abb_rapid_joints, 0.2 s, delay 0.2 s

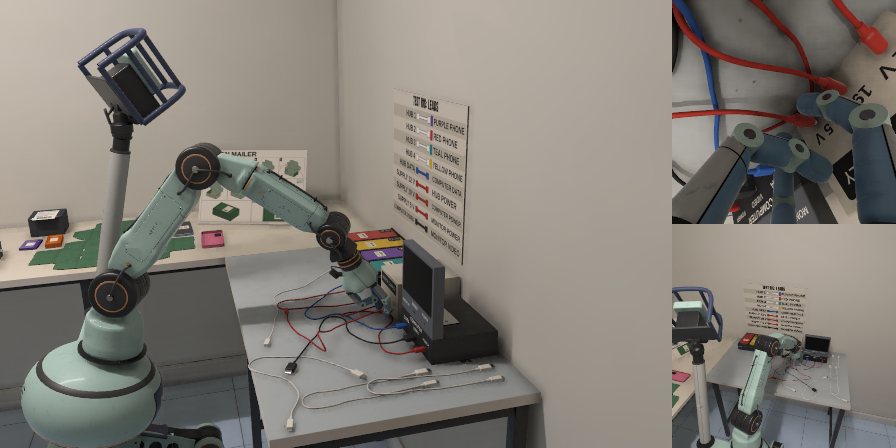R joints 16 18 93 20 32 -31, 600 -129 28, 44 1 -90, 90 3 44, 36, tips 0 29 102, 20 10 145, -24 13 145. Torso joints 74. Base. Camera 170 -1496 710, 22 93 -30, 97 -24 -2
MoveAbsJ [15.7,18.1,93.2,19.8,32.1,-30.8], vmax, fine, tool0;
g_MoveTo 35.9;
Set_thumb [0.0,28.6,102.4];
Set_index [19.6,9.9,144.7];
Set_middle [-24.0,13.2,145.1];
Set_torso [73.7];
Set_base [0.0,0.0,0.0];

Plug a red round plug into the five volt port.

MoveAbsJ [15.7,17.7,93.7,19.1,32.8,-29.1], vmax, fine, tool0;
g_MoveTo 31.2;
Set_thumb [0.0,28.5,102.1];
Set_index [18.6,9.9,146.7];
Set_middle [-18.0,10.2,146.1];
Set_base [0.1,0.0,0.0];
